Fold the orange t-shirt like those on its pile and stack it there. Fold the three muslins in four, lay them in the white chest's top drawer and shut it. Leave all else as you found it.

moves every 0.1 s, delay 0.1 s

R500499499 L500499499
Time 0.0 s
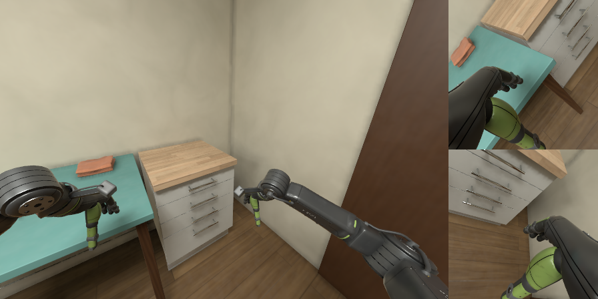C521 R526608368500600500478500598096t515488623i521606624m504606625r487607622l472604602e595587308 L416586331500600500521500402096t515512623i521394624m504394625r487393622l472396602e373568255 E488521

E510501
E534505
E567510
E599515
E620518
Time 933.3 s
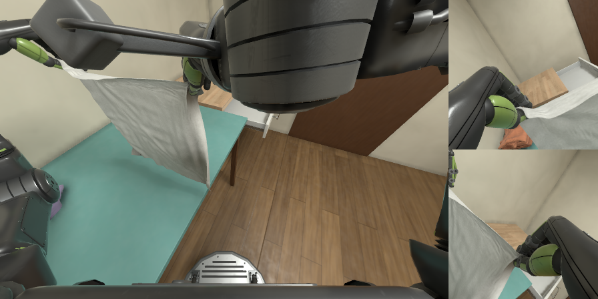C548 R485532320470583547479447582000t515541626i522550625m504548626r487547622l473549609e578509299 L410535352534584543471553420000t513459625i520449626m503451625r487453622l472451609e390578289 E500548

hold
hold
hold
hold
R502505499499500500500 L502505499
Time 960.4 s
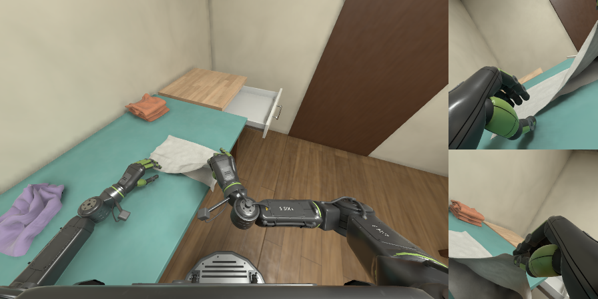C548 R487611336465565567483425564000t516543624i523552626m503549626r488547622l472590609e586607287 L429632341543566562475574438027t515474624i521432625m504432625r488432622l472430609e390609224 E500548

hold
hold
hold
L505499498
L509499497
L513500496
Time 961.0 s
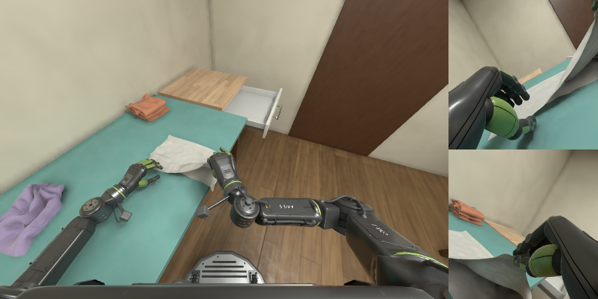C548 R487610336465566567483426565000t516543624i523552626m503549626r488547622l472590609e585607287 L431632341543566562475574438027t515474624i521432625m504432625r488432622l472430609e391609224 E500548

L516500495
L515499496500500499500
L515499497e500500501
L515500501e499500505
L516500504e499501509
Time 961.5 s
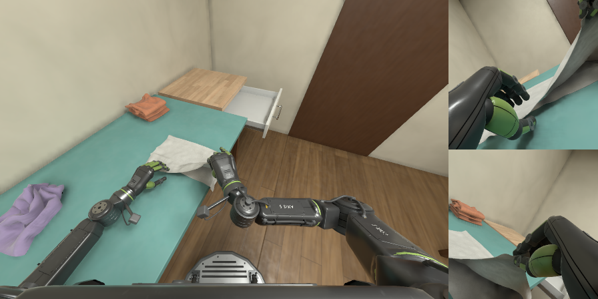C548 R487610336465566567483425564000t516543624i523552626m503549626r488547622l472590609e585607287 L437633339543566562476574437027t515474624i521432625m504432625r488432622l472430609e391610223 E500548

L514499508
L510499512
L507499514
L505499514
L500499512
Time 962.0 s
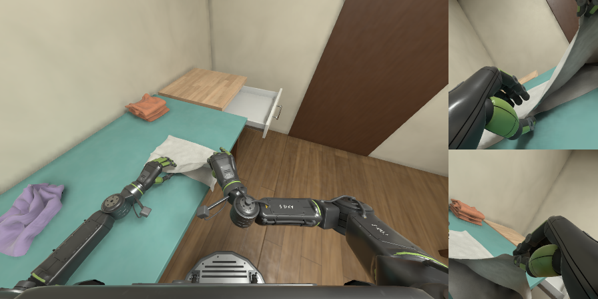C548 R487611336465566567483426565000t516543624i523552626m503549626r488547622l472590609e585607287 L444633345543566561476574437027t515474624i521432625m504432625r488432622l472430609e391611230 E500548

L494499509
L489499508
L486499508
L485499506
L486499505
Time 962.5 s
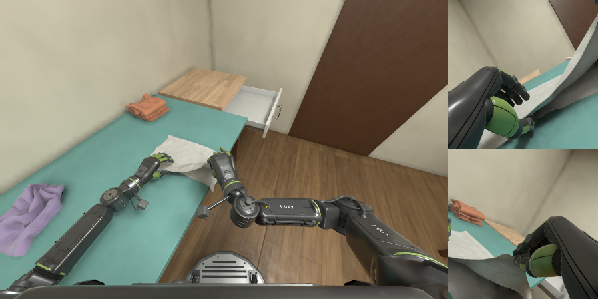C548 R487610336465566567483426565000t516543624i523552626m503549626r488547622l472590609e585607287 L439633350543566561476574437026t515474624i521432625m504432625r488432622l472430609e391611234 E500548

L487498505
L487498506
L486499506
L487499505e497498504
L486499505e497497504
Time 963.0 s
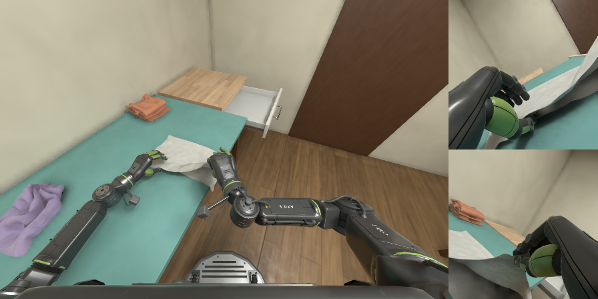C548 R487611336465566567483426565000t516543624i523552626m503549626r488547622l472590609e585607287 L431633354543566561476574438026t515474624i521432625m504432625r488432622l472430609e391611236 E500548

L486499505
L487499505
L486499505
L486499505
L487498505
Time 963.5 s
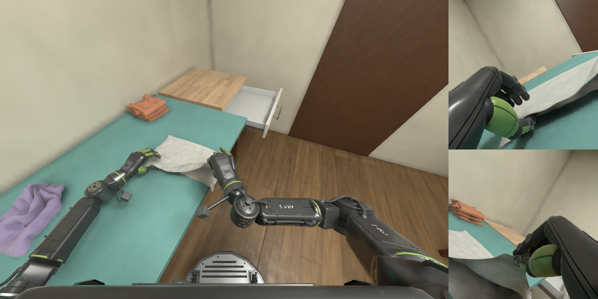C548 R487611336465566567483426565000t516543624i523552626m503549626r488547622l472590609e585607287 L422633357543566561476574438026t515473624i521432625m504432625r488432622l472430609e390611239 E500548

L490499504
L493499503
L497498501
hold
hold
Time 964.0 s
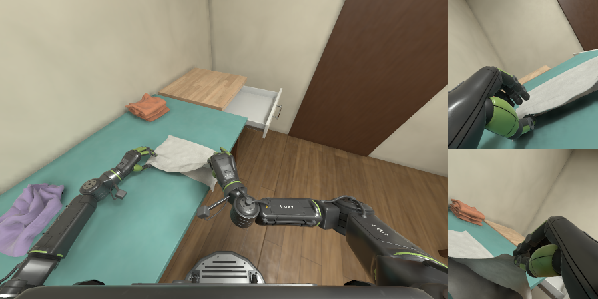C548 R487611336465566567483426565000t516543624i523552626m503549626r488547622l472590609e585607287 L418633359543566561476574438026t515474624i521432625m504432625r488432622l472430609e390610241 E500548

L501499499
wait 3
L501500499
hold
hold
Lt499501500
hold
Lt500496500i500505500m500505500r500505500l500505500
L500499499
L500499498i500505500m500505500r500505500l500506500
L500498498t500497500i500505500m500505500r500505500l501506500
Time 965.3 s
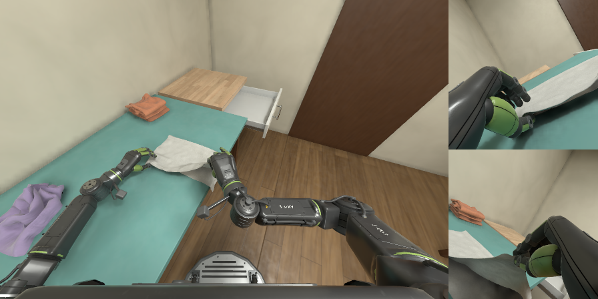C548 R487611336465566567483426565000t516543624i523552626m503549626r488547622l472590609e585607287 L418634358543566561476574437018t515470624i521436625m504436625r488436622l472434609e390611241 E500548

L500498498t500497500i500505500m500505500r500505500l501506500
Li500505500m500505500r500505500l500506500
L499499499t500496500i500506500m500505500r500505500l500506500
L499499498i500506500m500505500r500505500l500506500
Lt499496500i500506500m500505500r500505500l500506500
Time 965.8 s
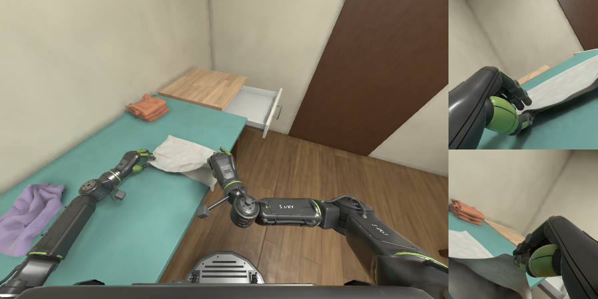C548 R487611336465566567483426565000t516543624i523552626m503549626r488547622l472590609e585607287 L417634358543566562476574438007t516466624i521444626m504444625r488443622l472443610e390611240 E500548

L500498498500500501500t499496500i500506499m500505500r500505500l500506500
Lt500496500i500506499m500505500r500505500l500505500
L500499498t500496500i500505499m500505500r500506500
Lt500495500m500505500
Lt500494500
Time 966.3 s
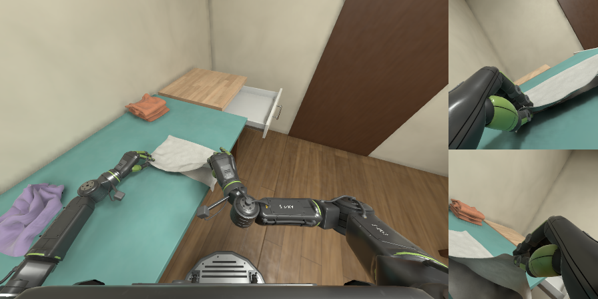C548 R487611336465566567483426565000t516543624i523552626m503549626r488547622l472590609e585607287 L417634357543566562475574437000t515462625i522450626m504451626r488451622l472450610e390610240 E500548

Lt500493500
Lt501492497i499505498m500503498
Lt502485495i499509497m501505497
Lt502479491i498513495m501507496
hold
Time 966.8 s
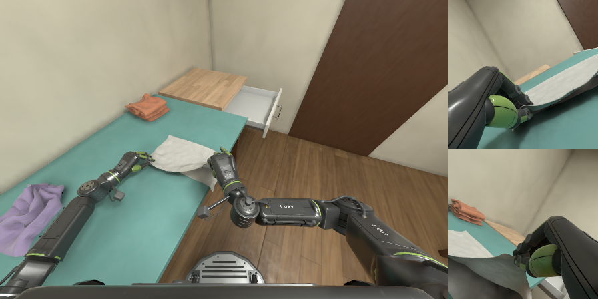C548 R487611336465566567483426565000t516543624i523552626m503549626r488547622l472590609e585607287 L417634357543566562475574437000t515461625i522450625m504452626r488453622l472451610e390610240 E500548

Lt502479492
hold
hold
R502498500 L501492500
R504497500 L502486502
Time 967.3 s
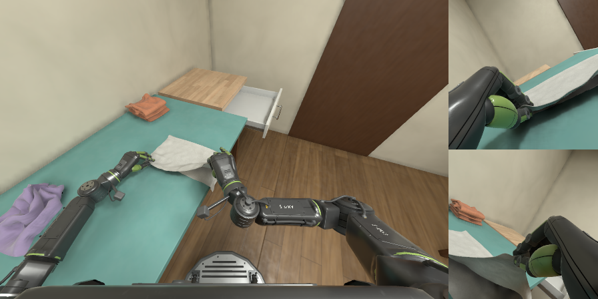C548 R488611336465566567483426565000t516543624i523552626m503549626r488547622l472590609e585607287 L417633357543566561475574437000t514460625i522451625m504452626r488453622l472451610e390610240 E500548

R506497501499501500500 L503480504501499500500e489489503
R508497502 L504476506
R508496503 L504474508
R508496503 L505475510
R508496505 L506477512
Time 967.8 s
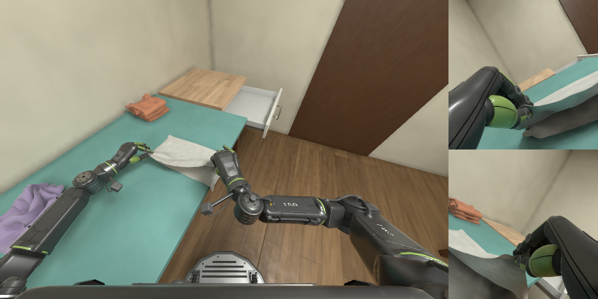C548 R491609338466566566484426565000t516543624i523552626m503549626r488547622l472590609e588606287 L418622361542566562476574438000t514460625i522451625m504452626r488453622l472451610e384604242 E500548

R508495506 L507478514
R509495507 L508478515
R509495507e508492503 L508479516
R508494508e507491504 L508480516500499500500
R509492510e507491503 L508481516
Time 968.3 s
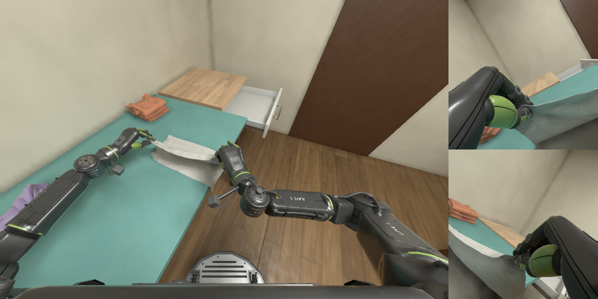C548 R495607342466566566483426565000t516543624i523552626m503549626r488547622l472590609e592603287 L422611369542566562476574438000t514460625i522451625m504452626r488453622l472451610e380597251 E500548

R510490512e508490503 L508481517501499500500
R510488513e508489504 L509482518501498500500
R510488515e508488504 L509483519
R510488516e507488504 L509485519500498500500
R510489517e507489504 L509487519
